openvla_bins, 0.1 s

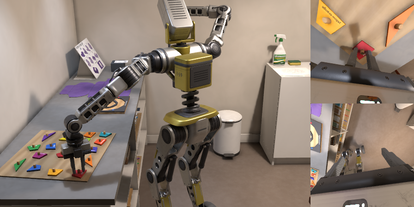R 141 -379 2264, 3 94 35, 83 -22 51, 110. L -320 275 1474, 3 93 35, 91 -17 38, 28. Base. Camera 794, -3 -94 -35

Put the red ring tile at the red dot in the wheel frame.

128 128 128 128 128 128 255 128 129 128 128 128 128 0 128 128 128
